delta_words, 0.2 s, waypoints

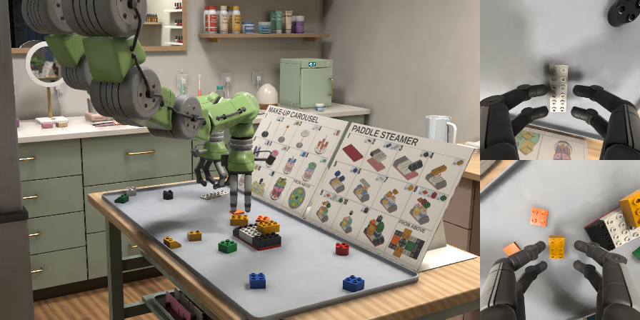R 5 464 1570, 0 100 -1, -2 -1 -100, 44, tips 18 -30 147, 18 30 146, -18 30 147, -18 -30 146. L -78 495 1854, 0 100 0, -71 0 71, 34, tips 19 25 130, 18 -25 131, -18 -25 130, -18 25 131. Base. Camera 1348, 0 21 98, 100 0 0

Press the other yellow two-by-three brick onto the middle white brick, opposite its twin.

R left 4 down 11 away 7 tipaway 1 cw 2 open 1t500500499i500500500m500501499r500500500 L right 0 open 1t500500500i500499500m500499500r500500500 B500500500
